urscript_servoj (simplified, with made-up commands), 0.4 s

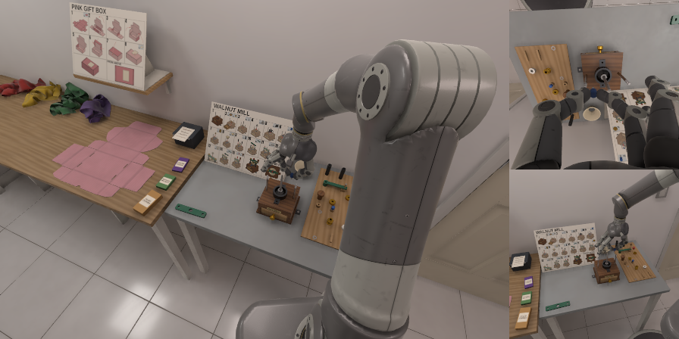R joints 14 23 14 108 -19 55 -72, 578 -14 255, 3 4 -100, 52 85 5, 8, tips 0 -18 175, 30 96 176, 0 14 177, -30 105 172. Torso joints 812. Base. Camera 18 153 900, 67 -4 -74, -6 -100 0
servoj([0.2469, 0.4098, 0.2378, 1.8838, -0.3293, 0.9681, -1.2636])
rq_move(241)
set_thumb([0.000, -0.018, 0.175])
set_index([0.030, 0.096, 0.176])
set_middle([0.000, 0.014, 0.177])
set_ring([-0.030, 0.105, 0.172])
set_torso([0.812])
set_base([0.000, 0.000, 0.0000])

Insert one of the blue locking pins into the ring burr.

servoj([0.1949, 0.5431, 0.2600, 1.9332, -0.3489, 0.7736, -1.2637])
rq_move(255)
set_thumb([0.000, -0.011, 0.173])
set_index([0.030, 0.094, 0.176])
set_middle([0.000, 0.002, 0.172])
set_ring([-0.030, 0.108, 0.170])
set_base([0.000, 0.000, 0.0005])
